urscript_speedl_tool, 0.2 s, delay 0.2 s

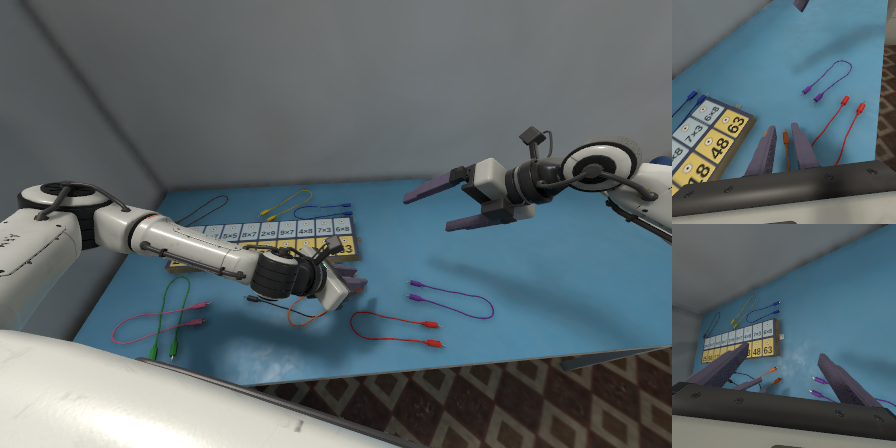R 217 361 359, -45 78 43, 83 55 -11, 128. L 51 500 271, 56 74 38, 59 -3 -81, 28. Base. Head 14 48. Camera 589, 0 74 67, 100 0 0

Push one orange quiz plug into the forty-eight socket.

speedl(in_tool([0.000, 0.000, 0.000, 0.00, 0.00, 0.00]), a=5) # right
rq_move(0) # right
speedl(in_tool([-0.013, 0.006, 0.020, 0.00, 0.00, 0.00]), a=5) # left
rq_move(199) # left
set_base([0.000, 0.000, 0.00])
set_head([0.00, 0.00])
